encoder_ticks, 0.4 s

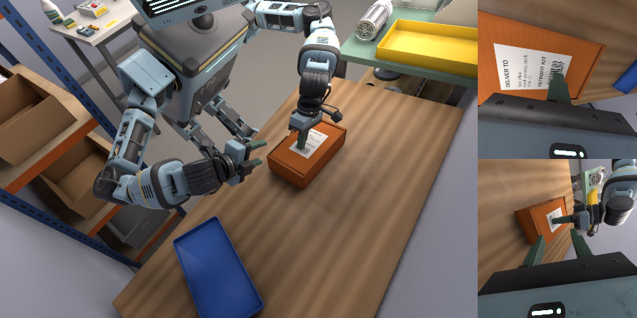R joints 86 66 -40 105 126 -71 -144, 502 -243 202, 9 86 -50, 4 50 86, 50. L joints 127 5 -95 75 103 -70 61, 544 -92 96, -2 -32 -95, -11 -94 32, 0. Torso joints 314. Base. Camera 828 -565 776, -50 38 -78, 77 60 -20
3031,2794,1596,3241,3486,1244,413,50,3493,2104,971,2897,3221,1251,2748,0,314,0,0,2048

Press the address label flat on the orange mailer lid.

3027,2792,1594,3238,3484,1246,409,50,3482,2090,954,2881,3220,1270,2742,0,316,0,0,2048
